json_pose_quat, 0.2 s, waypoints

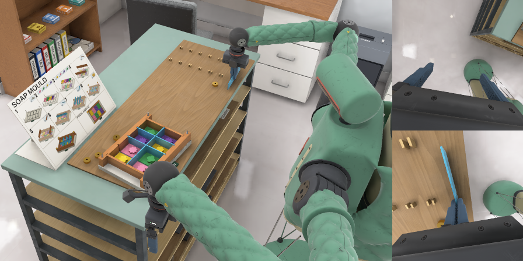R 531 -544 40, 0 0 -100, -100 7 0, 3. L 467 508 264, 0 0 -100, 0 -100 0, 110. Base. Camera 202 1159 1289, 20 -70 -68, -95 -32 5
{"right": {"position": [0.531, -0.544, 0.040], "rotation": [0.003, -0.680, 0.733, 0.000], "gripper": 0.003}, "left": {"position": [0.467, 0.508, 0.264], "rotation": [0.000, 1.000, 0.000, -0.001], "gripper": 0.110}, "base": [0.000, 0.000, 0.000]}

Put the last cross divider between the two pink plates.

{"right": {"gripper": 0.000}}
